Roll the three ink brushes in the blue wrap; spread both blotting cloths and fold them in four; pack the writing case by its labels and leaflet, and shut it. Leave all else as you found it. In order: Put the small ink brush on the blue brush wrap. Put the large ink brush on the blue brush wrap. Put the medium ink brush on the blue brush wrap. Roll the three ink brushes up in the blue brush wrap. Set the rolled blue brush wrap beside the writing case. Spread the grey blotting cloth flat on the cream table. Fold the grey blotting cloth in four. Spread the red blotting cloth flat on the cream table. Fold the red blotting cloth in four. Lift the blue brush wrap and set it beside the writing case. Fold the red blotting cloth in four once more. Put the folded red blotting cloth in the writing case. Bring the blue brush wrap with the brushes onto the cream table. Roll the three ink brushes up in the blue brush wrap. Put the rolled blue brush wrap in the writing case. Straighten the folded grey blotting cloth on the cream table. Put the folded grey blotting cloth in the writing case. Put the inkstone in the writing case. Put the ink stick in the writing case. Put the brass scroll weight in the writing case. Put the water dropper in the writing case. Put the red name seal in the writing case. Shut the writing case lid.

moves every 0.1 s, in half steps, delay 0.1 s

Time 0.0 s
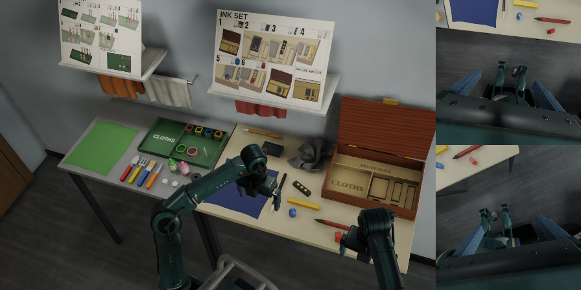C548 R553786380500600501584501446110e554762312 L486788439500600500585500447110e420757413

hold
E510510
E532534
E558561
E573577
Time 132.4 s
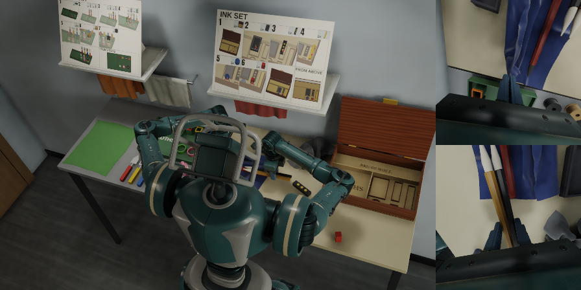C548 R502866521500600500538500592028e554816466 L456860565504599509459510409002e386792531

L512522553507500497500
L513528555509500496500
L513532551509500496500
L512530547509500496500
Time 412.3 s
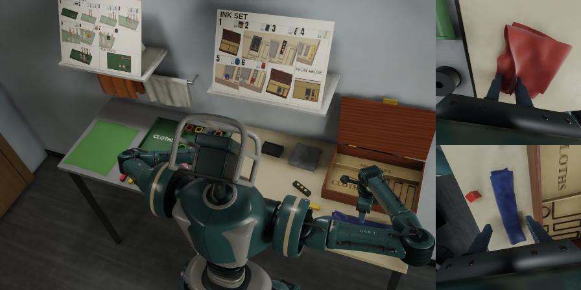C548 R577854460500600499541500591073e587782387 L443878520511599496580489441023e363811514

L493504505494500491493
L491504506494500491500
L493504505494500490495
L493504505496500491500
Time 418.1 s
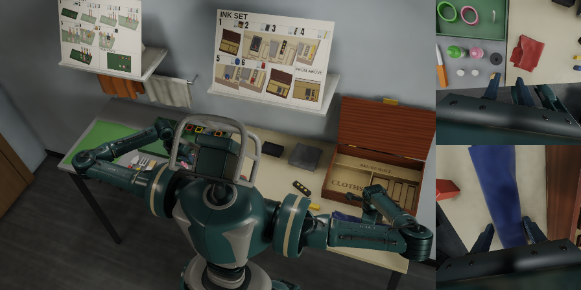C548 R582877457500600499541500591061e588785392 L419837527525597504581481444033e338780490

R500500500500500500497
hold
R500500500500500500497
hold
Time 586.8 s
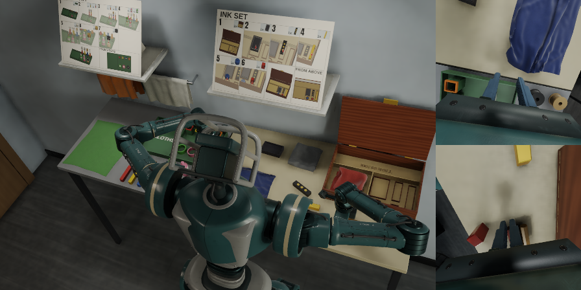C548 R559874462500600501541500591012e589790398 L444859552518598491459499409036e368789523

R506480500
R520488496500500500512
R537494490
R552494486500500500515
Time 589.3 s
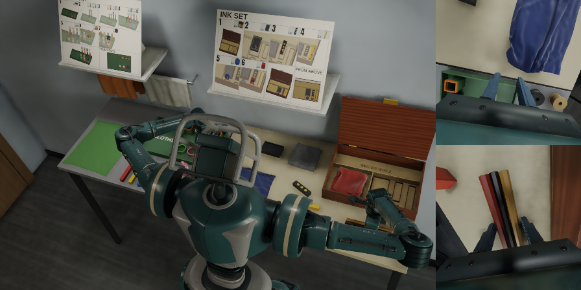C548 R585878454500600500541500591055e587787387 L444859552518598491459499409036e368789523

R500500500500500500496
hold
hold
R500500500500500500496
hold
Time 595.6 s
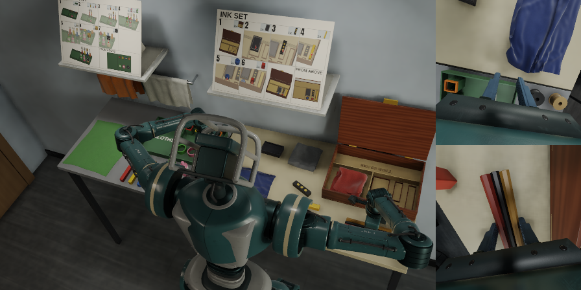C548 R585878454500600500541500591044e587787388 L444859552518598491459499409036e368789523

hold
hold
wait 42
R501492504
R500484506
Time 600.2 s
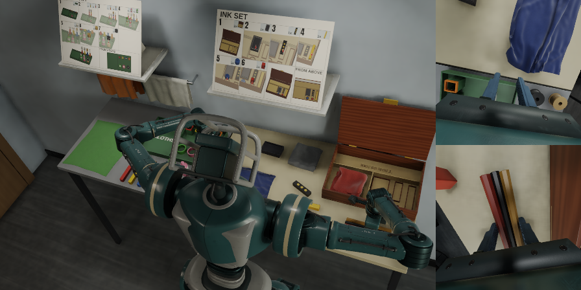C548 R585878454500600500541500591044e587787388 L444859552518598491459499409036e368789523

R502476510
R501476513
R497478519
R486480525e507496519
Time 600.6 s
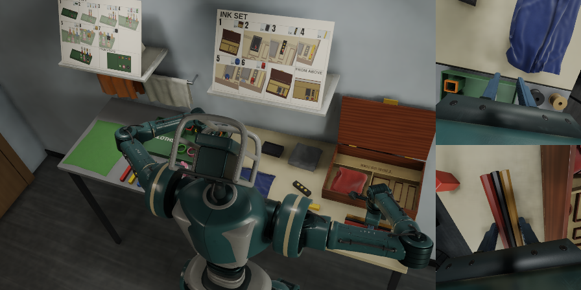C548 R585873457500600500541500591044e587787388 L444859552518598491459499409036e368789523

R474482532
R464482540
R453486544
R445486547
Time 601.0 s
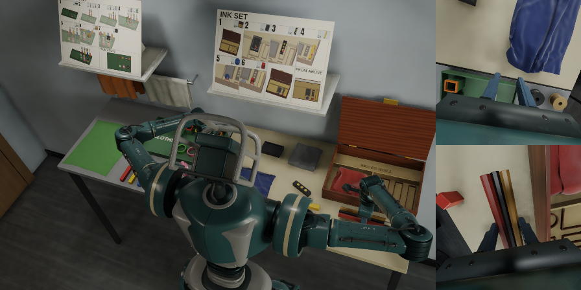C548 R578870465500600500541500591044e589787395 L444859552518598491459499409036e368789524

R439490543
R438492539
R435494536e504506554
R428496537e502504561
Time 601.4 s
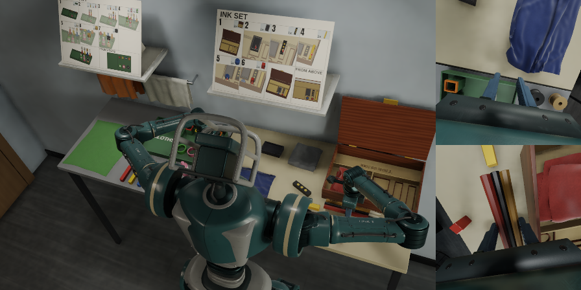C548 R565868473500600500541500591044e590789406 L444859552518598491459499409036e368789524

R423498539
R416498539
R411498541
R407498543
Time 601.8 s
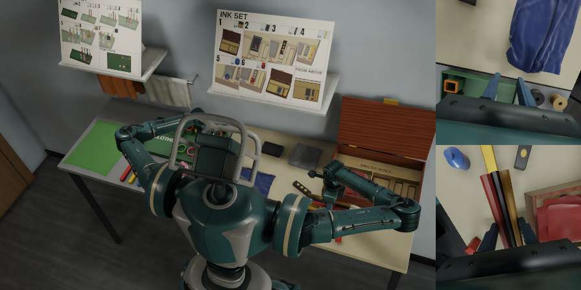C548 R545868483500600500541500591044e589792422 L444859552518598491459499409036e368789524

R405498543
R408498545e470512593
R412500543
R413500542
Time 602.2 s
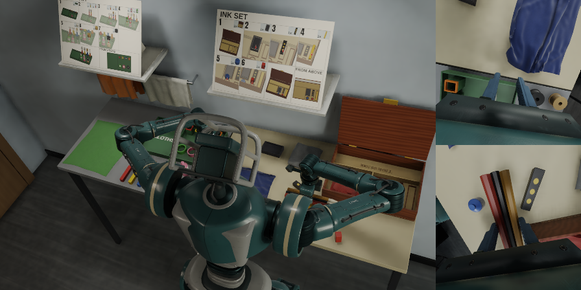C548 R528867491500600500541500591044e583795441 L444859552518598491459499409036e368789524

R415500542
R418500543
R418500547
R418500549
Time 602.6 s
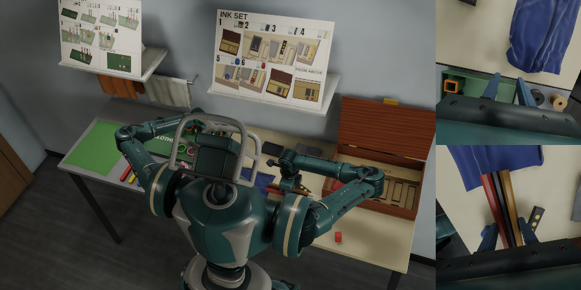C548 R511867500500600500541500591044e572799458 L444859552518598491459499409036e368789524

R419500551e433506569
R422502552e430502564
R423502551
R426502548
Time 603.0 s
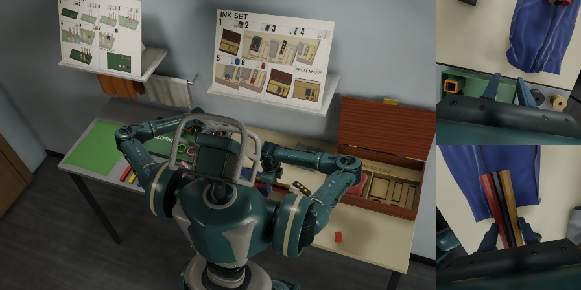C548 R492868512500600500541500591044e557800471 L444859552518598491459499409036e368789524

R430502547
R435502543
R442502538
R448504531
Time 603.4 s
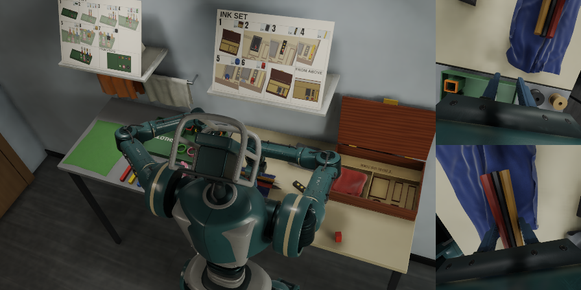C548 R481868520500600500541500591044e543802479 L444859552518598491459499409036e368789524

R453508527
R456514524
R459518522500500500500
R464520518
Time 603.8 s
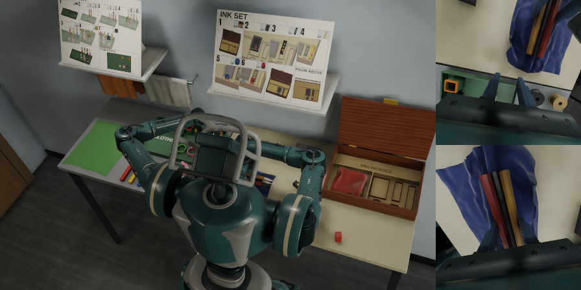C548 R471871525500600500541500591044e532804482 L444859552518598491459499409036e368789524

R471520514
R478516511
R488508507501500502500
hold
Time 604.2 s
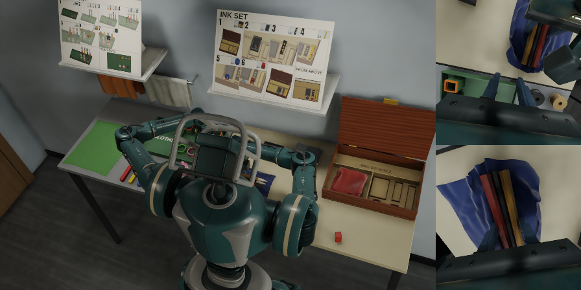C548 R466874527500600500541500591044e526806483 L444859552518598491459499409036e368789524

hold
hold
hold
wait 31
R500504500
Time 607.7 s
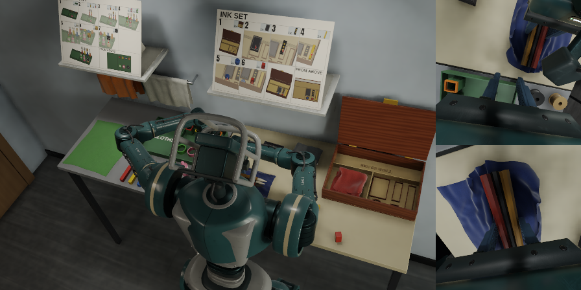C548 R466874527500600500541500591044e526806483 L444859552518598491459499409036e368789524

R500508500
R500514500
R500514500e496500501
R500512500
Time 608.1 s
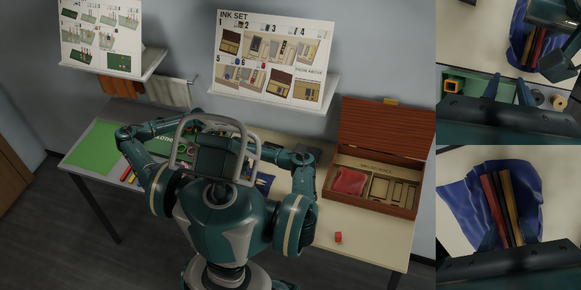C548 R466877527500600500541500591044e526807483 L444859552518598491459499409036e368789524

R500508500
hold
R500502500
hold
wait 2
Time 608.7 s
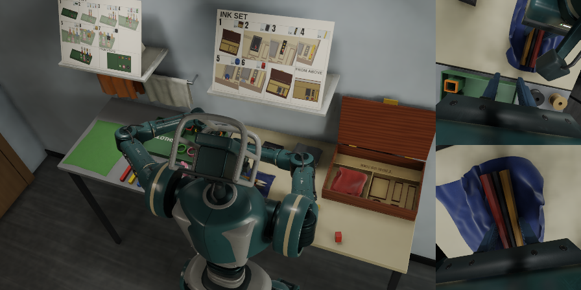C548 R466878527500600500541500591044e525807483 L444859552518598491459499409036e368789524

R500500500500500500510
R500500500500500500508
hold
hold
hold
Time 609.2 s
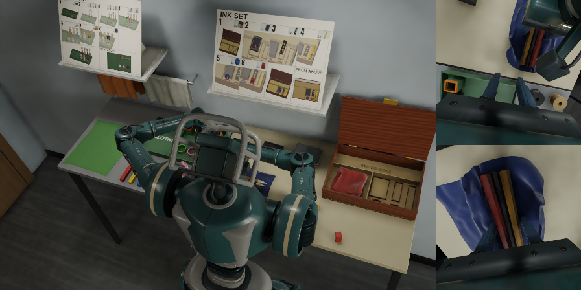C548 R466878527500600500541500591052e525807483 L444859552518598491459499409036e368789523

hold
R500492500
R502482499
R502476499
R502474499 L502500499
R502474499
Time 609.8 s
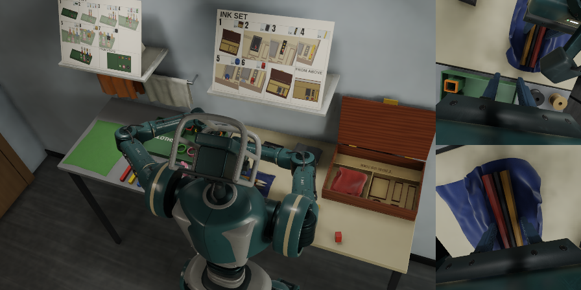C548 R467874527500600500541500591052e527805483 L444859552518598491459499409036e368789524

R504476499500500500497 L504500500
R513480499500500500497 L506502500501500502500
R524484501 L510504498501500504500
R541486506500500500496 L516508496504500505500
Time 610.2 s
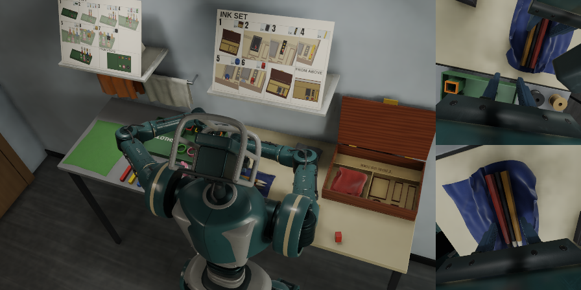C548 R468870527500600501541500591049e530803483 L445859552518598491459499409036e370789524

R552488507500500500491 L522510496505500507500
R562488510 L524514495504500509500
R562490510498500501496 L524516495504500509500
R556494510 L523516493504500509500
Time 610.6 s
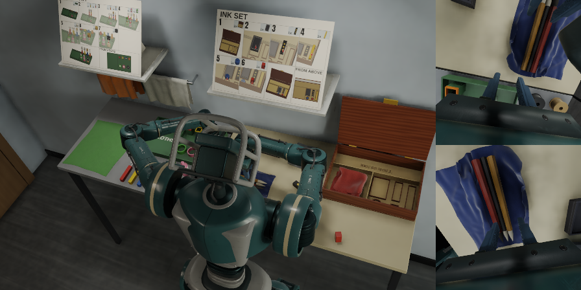C548 R481867529499600500541500591036e539801481 L450862551512599494459499409036e375790527

R546498508500500500497e531490490 L522514491504500509500
R535502508 L522516491503500507500
R529506508499502498500 L520518492502500506500
R522512506499504498500 L519520493504500505500
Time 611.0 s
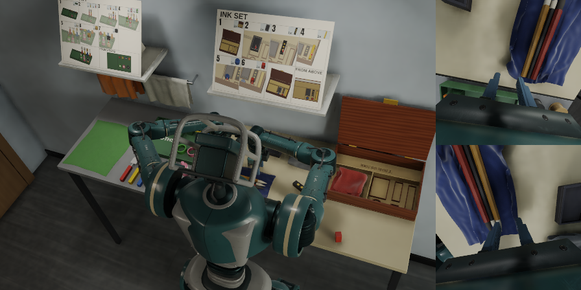C548 R489867530499600500541500591033e543800479 L454865550507600496459499409036e381791530

R519516505500504500497 L517518493504500505500
R515516505500504500500 L515514494501500504500
R510512505 L511510496
R505506502 L506506498501500502500
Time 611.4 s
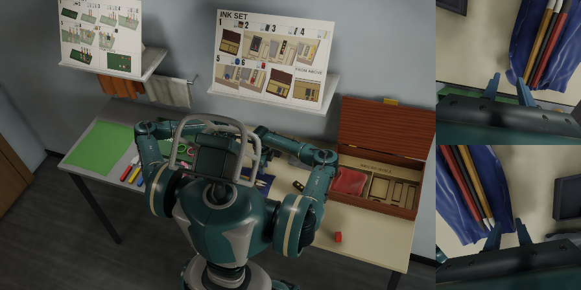C548 R492870532500600500544500590030e544801478 L457868548503600498459499409036e385793531

hold
L500500500
hold
R500502500501500502500 L502502499499500498496
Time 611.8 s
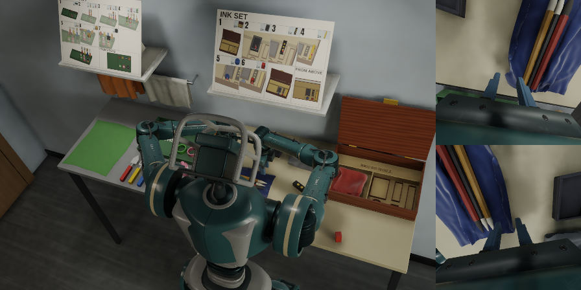C548 R493870532500600500544500590030e544802478 L458869548503600498459499409036e386793531

R504506499502500506500 L513506495499502496500
R506512500506502509497 L524510491497504493495
R508516499506502510500 L531512490496506491500
R506518498504500509500 L527516492496504491500
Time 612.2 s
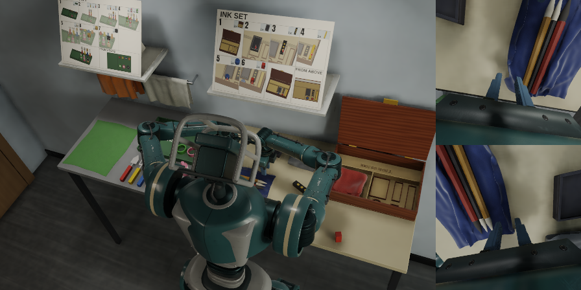C548 R494872532495600503545500589027e548804476 L462871547507600496456500410029e387795531

R504520499502500506500 L517520493
R500524500 L507524497
R501522502 L502524499
R500518500 L502520499500500500497
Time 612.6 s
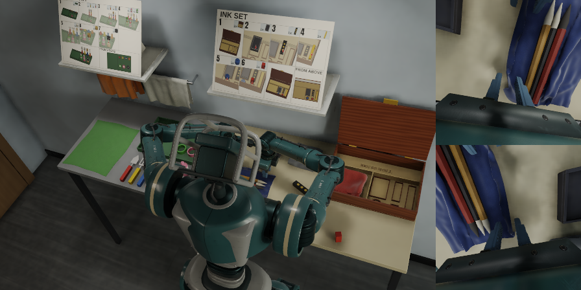C548 R494877531492600504545500589027e548806475 L464875546509599495456500410029e389798531

R500510500 L502512499
hold
hold
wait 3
R500500500500500500493 L500500500500500500494
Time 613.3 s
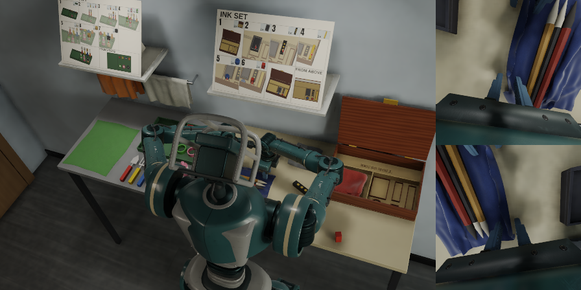C548 R494878531492600504545500589027e548807475 L464877546509599495456500410026e390798531

hold
hold
hold
R500500500501500502493 L500500500500500500493
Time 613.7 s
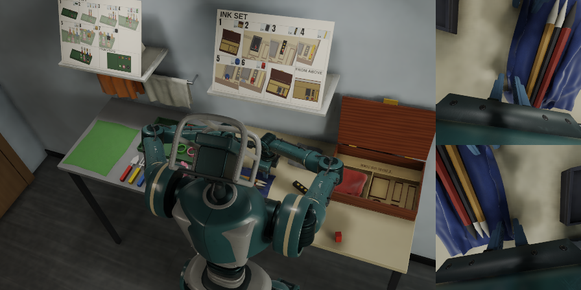C548 R494878531492600504545500589020e548807475 L464877546509599495456500410020e390798531

hold
hold
hold
R500500500499500498487 L500500500500500500494
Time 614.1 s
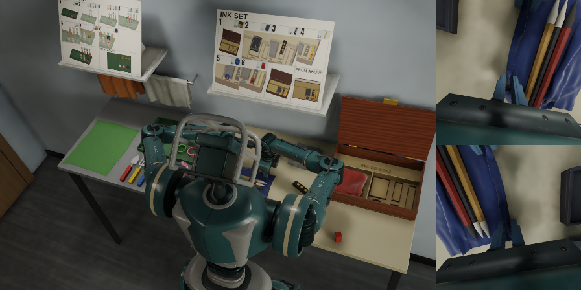C548 R494878531492600504545500589013e548807474 L464877546509599495456500410013e390798531

L500500500500500500494
hold
L500500500500500500495
hold
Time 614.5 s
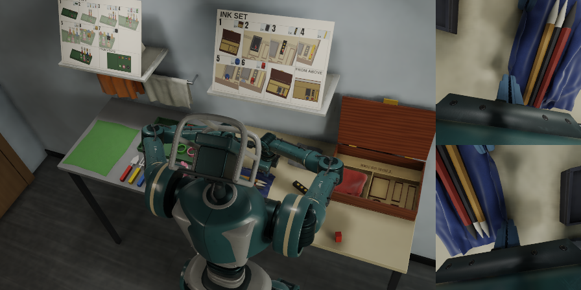C548 R494878532492600504545500589002e548807475 L464877546509599495456500410002e390798531

hold
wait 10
R502500506500498500500 L502500506
R507500512 L505500513
R509498518 L509498518
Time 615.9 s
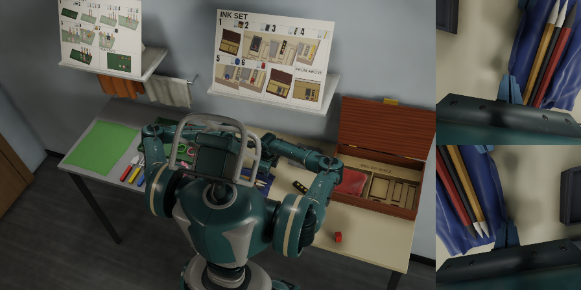C548 R494878532492600504544500590002e548807475 L464877546509599495456500410002e390798531

R511498522 L509498522500498500500
R509498522500498500500 L509498522
R508498520 L510498520500498500500
R507496517 L508498514
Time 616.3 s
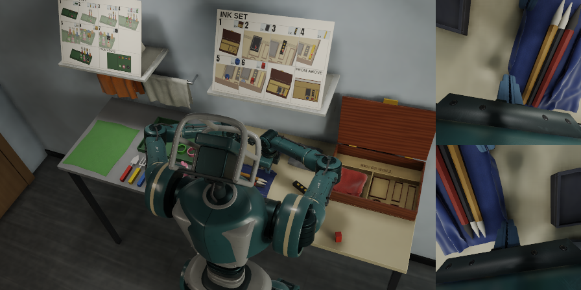C548 R496878536492600503543500590002e546807476 L466876551509599495457499410002e393799532

R504492511 L504496511
R501486502504500499500 L501488504504500499500
R498480494506500498500 L499480496506498498500e487482501
R496474491507500497500 L496472491509498496500
